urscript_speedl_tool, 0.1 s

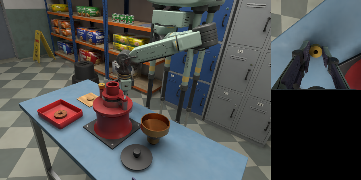R -37 491 775, 0 100 0, 27 0 -96, 26. Camera 512, 2 47 88, 100 -5 0

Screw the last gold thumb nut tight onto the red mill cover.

speedl(in_tool([0.000, 0.000, -0.158, 0.00, 0.00, 0.00]), a=5)
rq_move(255)
